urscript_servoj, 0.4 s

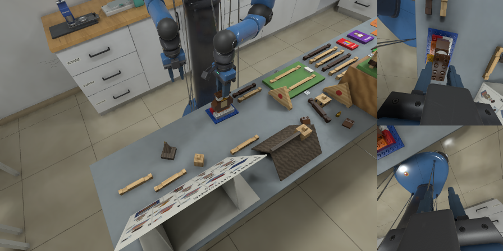R joints -2 -46 140 0 -94 2, 166 -213 152, 0 0 -100, 0 -100 0, 34. L joints -49 0 107 0 -106 151, 310 -49 140, 0 0 -100, 98 20 0, 34. Torso joints 747. Base. Camera 892 -285 750, -60 7 -80, 26 96 -11
servoj([-0.0348, -0.7986, 2.4353, 0.0001, -1.6351, 0.0349]) # right
rq_move(164) # right
servoj([-0.8559, -0.0057, 1.8660, -0.0017, -1.8580, 2.6286]) # left
rq_move(163) # left
set_torso([0.747])
set_base([0.000, 0.000, 0.0000])

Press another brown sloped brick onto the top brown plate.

servoj([-0.8460, -0.0035, 1.9132, -0.0020, -1.9069, 2.6186]) # left
rq_move(164) # left
set_base([0.000, 0.000, -0.0001])
